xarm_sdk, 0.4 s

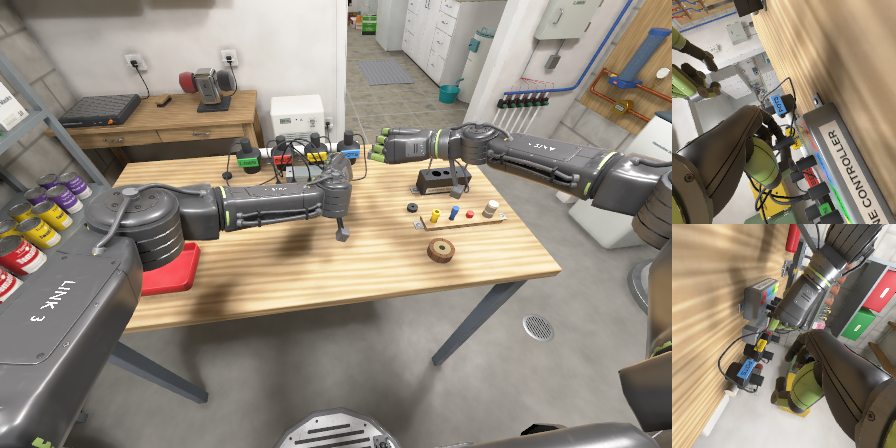R 669 -203 134, 89 22 -41, -23 97 4, 15, tips 17 26 106, 17 68 108, 6 44 74, -10 40 66, -22 40 59. L 671 -49 73, 77 50 -39, -52 85 6, 2, tips 20 -35 105, 18 -59 107, 6 -45 62, -10 -43 56, -23 -42 51. Base. Camera 103 -13 505, 67 -9 -74, -13 -99 0
right.set_servo_cartesian([669.1, -203.3, 134.2, 174.5, 65.8, -171.8])
right.set_gripper_position(133)
right.move_thumb(17.2, 26.0, 106.4)
right.move_index(17.2, 68.3, 107.6)
right.move_middle(6.2, 43.6, 74.3)
right.move_ring(-9.8, 40.0, 66.2)
right.move_little(-21.7, 39.6, 59.1)
left.set_servo_cartesian([670.7, -48.5, 73.2, 171.8, 66.7, -155.8])
left.set_gripper_position(17)
left.move_thumb(19.6, -34.8, 104.7)
left.move_index(18.3, -58.6, 107.0)
left.move_middle(6.2, -44.8, 61.9)
left.move_ring(-9.9, -43.0, 55.6)
left.move_little(-22.6, -41.7, 50.7)
base.move(0.0, 0.0, 0.0)

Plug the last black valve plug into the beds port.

right.set_gripper_position(134)
right.move_thumb(17.2, 25.6, 106.2)
right.move_index(16.9, 68.7, 107.5)
right.move_middle(6.3, 43.8, 74.5)
right.move_ring(-9.9, 40.0, 66.6)
right.move_little(-21.6, 39.6, 59.1)
left.set_servo_cartesian([670.8, -48.1, 73.3, 172.0, 66.7, -155.6])
left.set_gripper_position(0)
left.move_thumb(18.6, -42.8, 101.7)
left.move_index(20.4, -48.8, 101.3)
left.move_middle(6.2, -44.8, 62.9)
left.move_ring(-10.0, -43.0, 55.6)
left.move_little(-22.3, -41.7, 50.8)
base.move(0.0, -0.1, 0.0)
